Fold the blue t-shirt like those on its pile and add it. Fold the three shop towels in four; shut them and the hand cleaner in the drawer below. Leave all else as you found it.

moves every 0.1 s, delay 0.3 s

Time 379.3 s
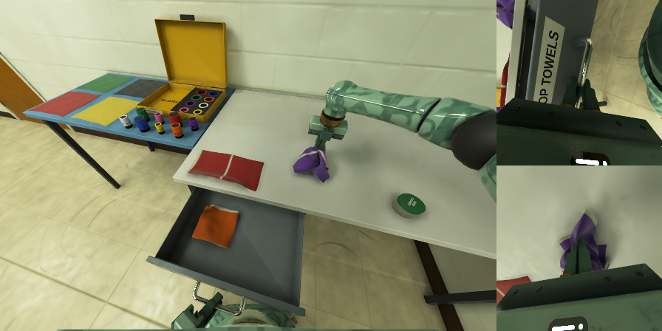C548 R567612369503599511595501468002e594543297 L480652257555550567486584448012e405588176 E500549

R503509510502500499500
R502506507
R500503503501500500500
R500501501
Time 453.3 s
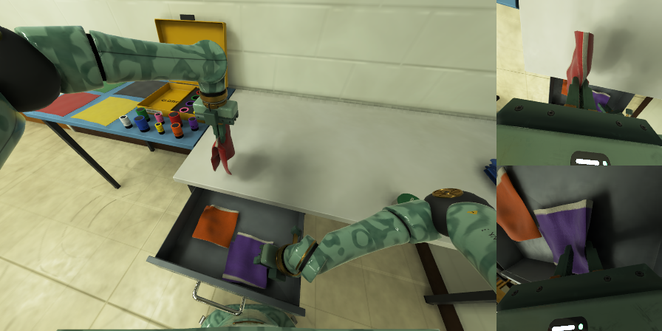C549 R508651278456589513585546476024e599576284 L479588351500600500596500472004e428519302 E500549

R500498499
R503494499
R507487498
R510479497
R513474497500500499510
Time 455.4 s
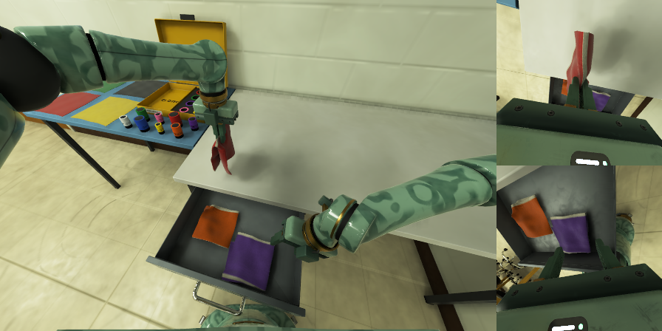C549 R524620282468594509591534474060e610547287 L479588351500600500596500472004e428519302 E500549

B484505500
B470509500
B462511500
B465510500
B479506500
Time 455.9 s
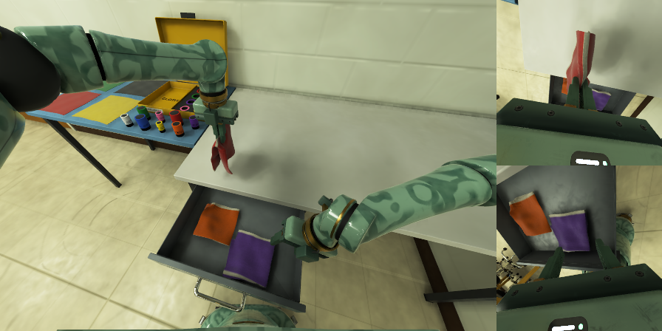C549 R524620281467594509591534474060e610547286 L479588351500600499596500472004e427518301 E500549

hold
hold
hold
R500499498
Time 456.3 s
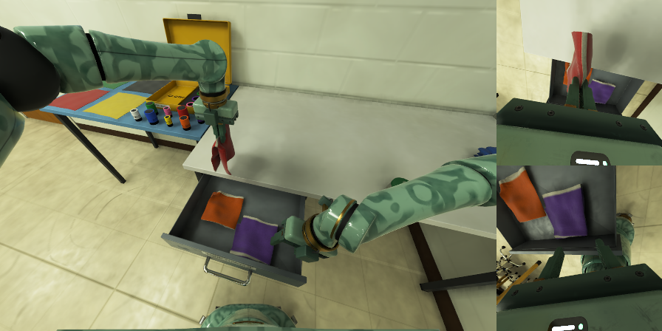C548 R524620282468594509591534474060e610547287 L479588351500600500596500472004e428519302 E500549

hold
hold
hold
hold
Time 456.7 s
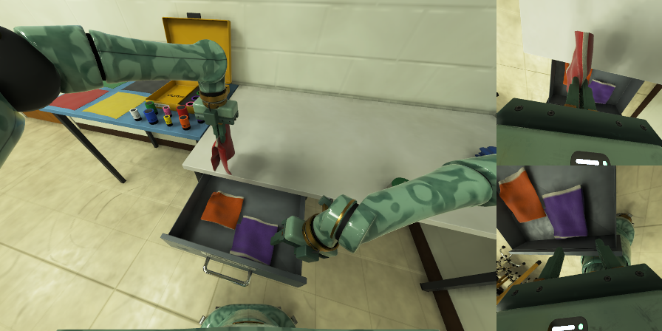C548 R524620282468594509591534475060e610547287 L479588351500600500596500472004e428519302 E500549

hold
hold
hold
hold
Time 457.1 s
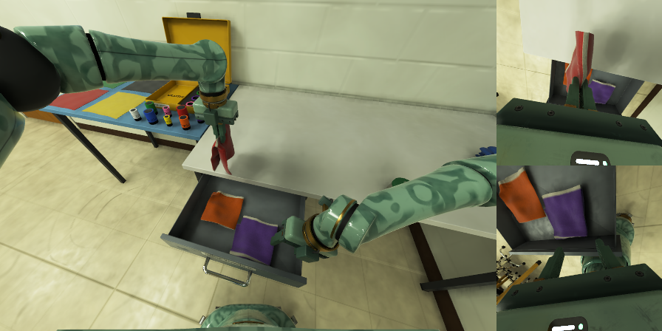C548 R524620282468594509591534474060e610547287 L479588351500600500596500472004e428519302 E500549

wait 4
R502503498498500498492
R504506497496500496476
R506510495493499493500
R508513494491499491483
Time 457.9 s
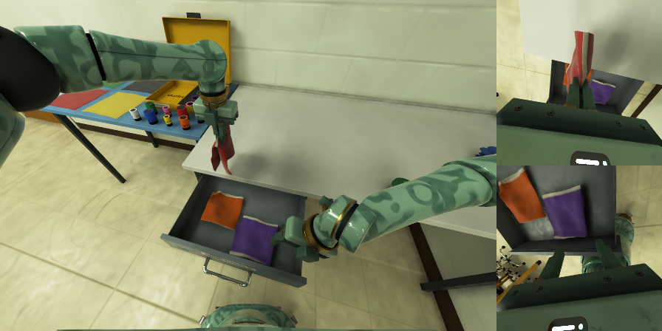C548 R524620282468594509591533474059e610547287 L479588351500600500596500472004e428519302 E500549

R509515494490499491500
R508516494490499491494
R506519493490499492500
R504522492490499493500
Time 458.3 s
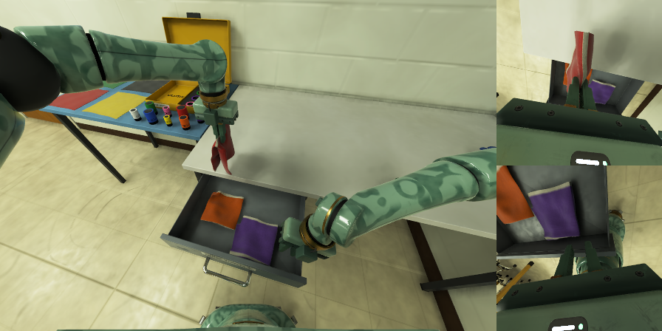C549 R527625280478597498594521472019e606547290 L479588351500600500596500472004e428519302 E500549

R502525492490499495500
R501527493491499496500
R501523494493499497500
R501516496495499498500
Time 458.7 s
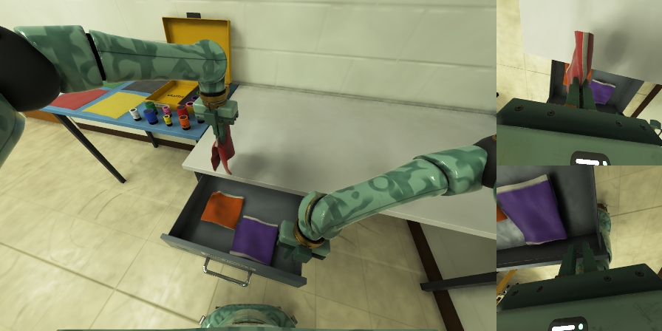C549 R529634277488598484596507472013e600550293 L479588351500600500596500472004e428519302 E500549

R500508497
hold
R500500499500500500500
hold
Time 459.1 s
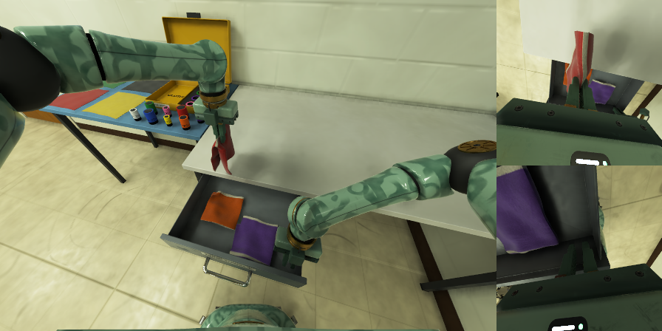C549 R529642275492596474596500473013e597555294 L479588351500600500596500472004e428519302 E500549

hold
R499499497
R498499495
R498500494
R499500494
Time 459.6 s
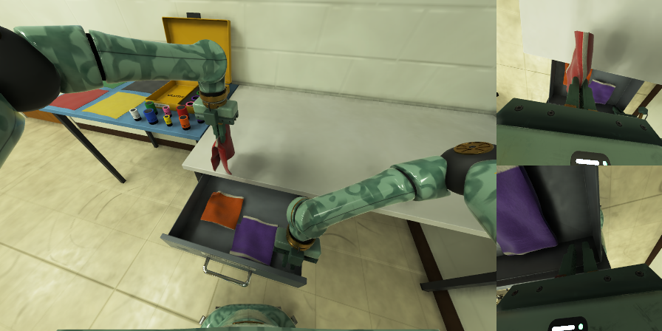C549 R529643275492596474596500473013e597555294 L479588351500600500596500472004e428519302 E500549

R499499494
R498499494
R498499493
R498500493
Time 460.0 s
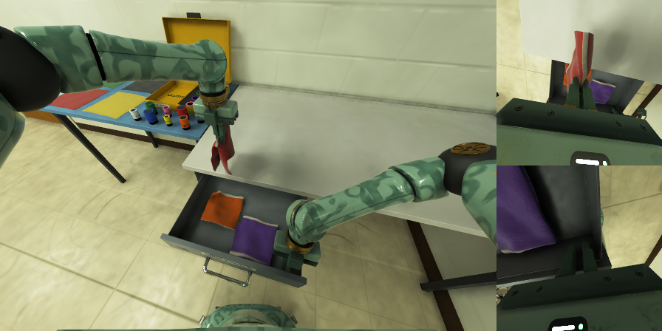C549 R528643272492596474596500473013e596556294 L479588351500600500596500472004e428519302 E500549

R498500493
R498500493
R498500492499500500500
R498499492
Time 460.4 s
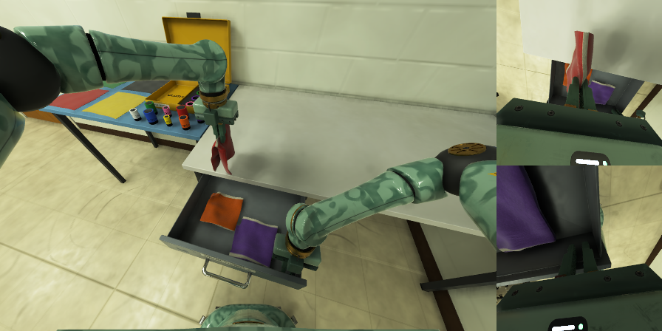C549 R528643270492596474596500473013e595556294 L479588351500600500596500472004e428519301 E500549

R498499492
R498499492
R498500493
R498500493
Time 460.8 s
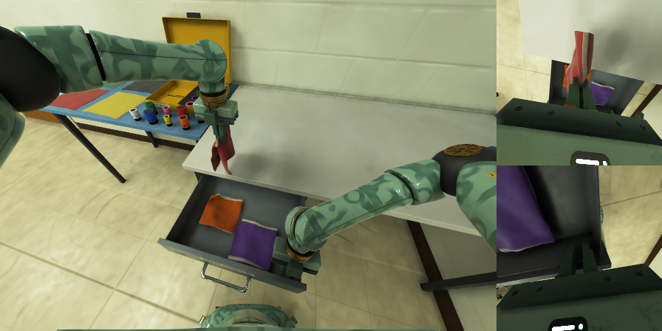C549 R527643268492596474596500472013e594557295 L479588351500600500596500472004e428519301 E500549

R498499492
R498499492
R500499499500500500500
hold
